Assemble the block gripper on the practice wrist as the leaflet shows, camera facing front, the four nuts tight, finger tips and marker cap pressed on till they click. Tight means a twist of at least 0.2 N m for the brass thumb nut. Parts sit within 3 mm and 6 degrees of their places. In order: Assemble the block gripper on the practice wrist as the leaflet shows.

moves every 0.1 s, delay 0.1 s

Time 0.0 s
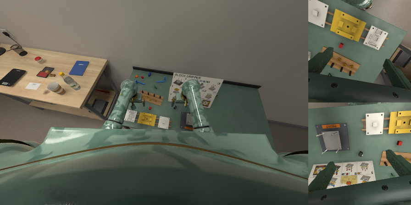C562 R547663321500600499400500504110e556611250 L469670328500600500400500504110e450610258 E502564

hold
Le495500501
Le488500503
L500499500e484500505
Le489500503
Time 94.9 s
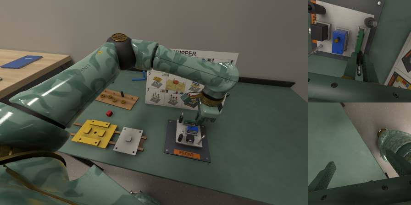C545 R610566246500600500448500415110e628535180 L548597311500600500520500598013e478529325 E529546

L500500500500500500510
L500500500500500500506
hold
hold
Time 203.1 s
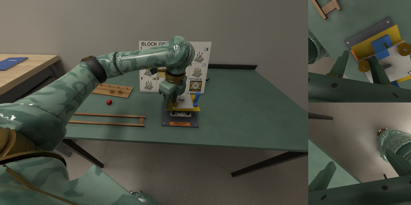C545 R610567247500600500448500415110e629535180 L521586327499600499570501571046e451547332 E529546

L513500498
hold
hold
L499499500500500500460
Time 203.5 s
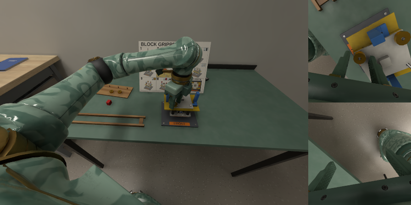C545 R610567247500600500448500415110e629535181 L524587327500600500570500572040e454547332 E529546

hold
hold
hold
L500499500500504500500
L500499500500523500500
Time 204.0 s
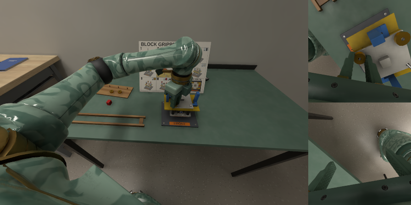C545 R610567247500600500448500415110e629535181 L524586327499600500570501571023e454547332 E529546

L500499500500543500500
L500499500500554500500
L500499500500556500500e503512498
L500499499500557499500e502506499
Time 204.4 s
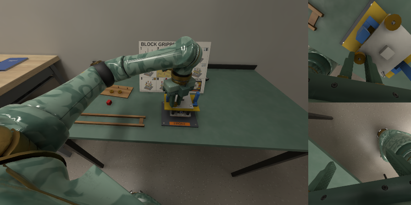C545 R610567247500600500448500415110e629535181 L524586327499600499598501519024e455552332 E529546

L500499499500558499500e500502500
L500499500500557500500e500500500
L500499500500556500500e501500500
L500499499500556499500e500500500
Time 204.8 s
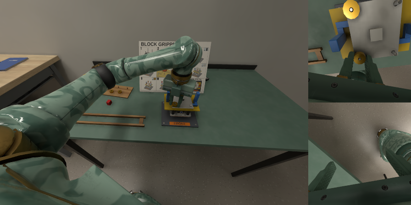C545 R610567247500600500448500415110e629535180 L524586327499600499580500441025e455552331 E529546

L500500499500552499500
L500500499500534500500
hold
L500500499500502500500
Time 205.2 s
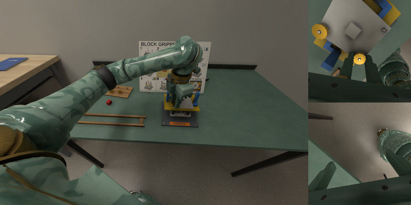C545 R610567247500600500448500415110e629535181 L524586327499600499533500406023e456554331 E529546

hold
L500500499500502500500e498497501
L500500499500514500500e498495501
L500500499500525500500e498497501
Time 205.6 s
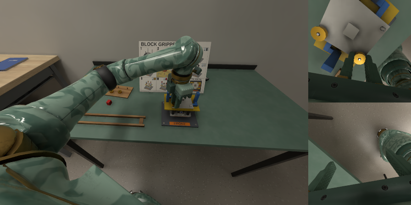C545 R610567247500600500448500415110e629535180 L524586327499600500530500404023e455553331 E529546

L500500499500521500500
hold
hold
hold
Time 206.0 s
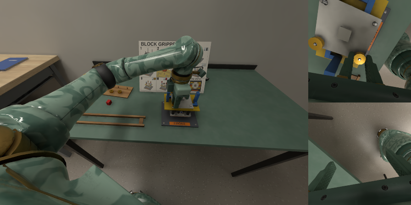C545 R610566247500600500448500415110e629535180 L524586327499600500509500400024e455552331 E529546

L500500499500502499510
L500500499500502499507
L500499500500501500500
hold
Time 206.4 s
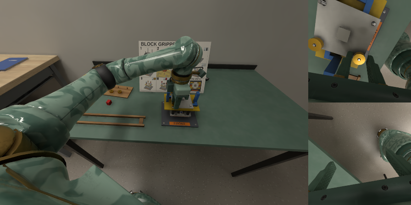C545 R610566247500600500448500415110e629535181 L524586327500600500507500400031e455553331 E529546

L499493500
L499482500
L500473499
L500470499e499467502
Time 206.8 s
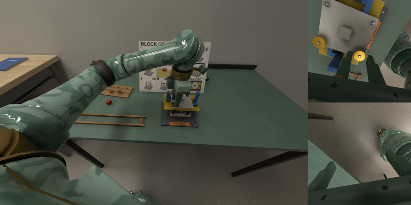C545 R610566247500600500448500415110e629535181 L524580327499600500507500400031e456547332 E529546

L491472505500497500508e490468502
L475475515500492500500
L462482523500488500500
L457489527500486500500
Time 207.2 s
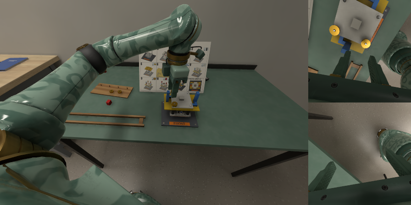C545 R610567247500600500448500415110e629535180 L515569333499600500518500402039e446536333 E529546

L456494528499486500500
L457499527499486500500
L456502527500486500500
L456504527501486501500
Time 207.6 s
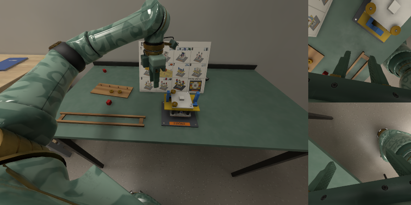C545 R610566247500600500448500415110e629535180 L496569345500600499538499408039e429536331 E529546

L456507527500487501500
L457510527500487501500
L457512527500486500500
L458514526501486500500
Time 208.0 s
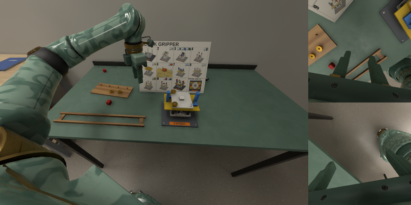C545 R610566247500600500448500415110e629535180 L478573357500600499556499417039e415539327 E529546

L459518526501486501500
L459521525500486501500
L461525524500486500500
L464529523501487500500
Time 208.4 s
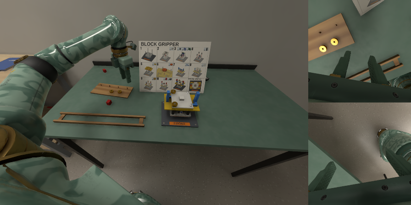C545 R610566247500600500448500415110e629535180 L461582367500600499572499431039e407544322 E529546

L467534521501487500500
L470538518500486500500
L476537515500486500500
L484531510501486501500
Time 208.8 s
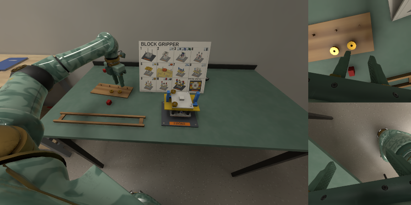C545 R610566247500600500448500415110e629535180 L448597375500600498584499446039e403550320 E529546

L491521505501490501500
L497510502501495500500
hold
hold
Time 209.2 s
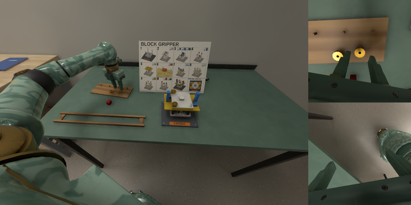C545 R610566247500600500448500415110e629535181 L446603377500600499589500455039e403551319 E529546

hold
L500502500500494500500
L501505500500489500500
L501507500500487500500
L501507499500487500500
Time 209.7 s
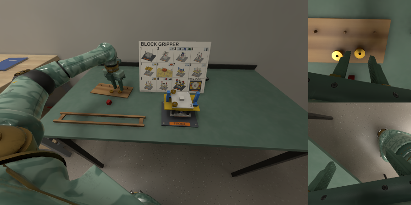C545 R610566247500600500448500415110e629535181 L446604377500600499593500462039e403552319 E529546

L500508499500492500500
L500510500
L499510500
L499508499500500500461
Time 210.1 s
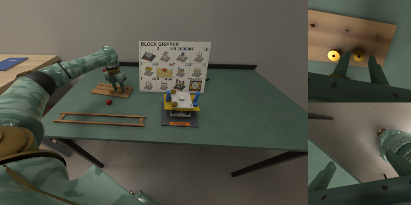C545 R610566247500600500448500415110e629535181 L446609377500600499596500473039e403553319 E529546

L500504499
L500501500
hold
L500499500
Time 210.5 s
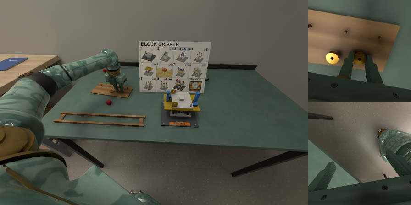C545 R610566247500600500448500415110e629535181 L446610377500600499596500474024e403554319 E529546

L500493500
L501484499501498500500
L510469496501489500500
L521458493500480500500
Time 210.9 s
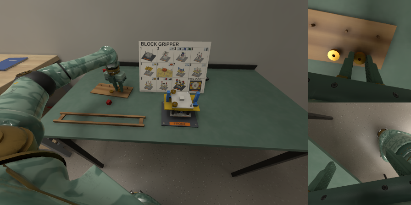C545 R610566247500600500448500415110e629535180 L446605377500600500597500477024e403553319 E529546

L532457491499476500500
L540463489499475500500
L546470486499474500500
L549475485500474500500
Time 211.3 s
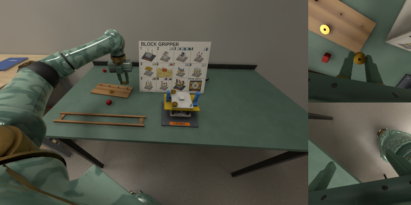C545 R610566247500600500448500415110e629535181 L463588372500600499599500517024e411545324 E529546

L551480485500474500500
L552484485500474500500
L553487484500474500500
L553489484500475499500
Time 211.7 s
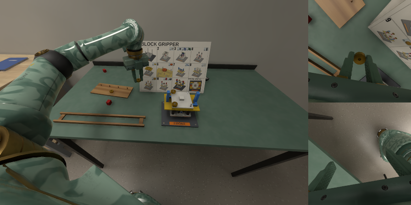C545 R610566247500600500448500415110e629535180 L486580366499600500585501553024e424539330 E529546

L553491484500475499500
L553492484500474499500
L554494484500474499500
L554495484500474500500
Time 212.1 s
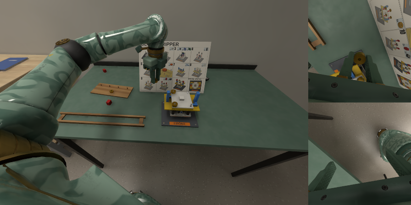C545 R610566247500600500448500415110e629535181 L509577359499600499559501581024e442533332 E529546

L554497484500474500500
L554499484500474499500
L554501484501475499500
L552502484501475499500
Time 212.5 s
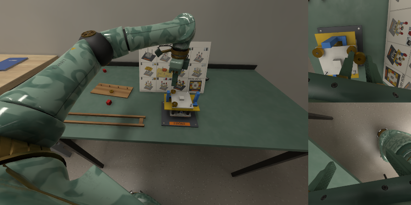C545 R610566247500600500448500415110e629535181 L532577352499600499525501597024e464528330 E529546

L543503487501475499500
L532503491500476499500
L517502495500484499500
hold
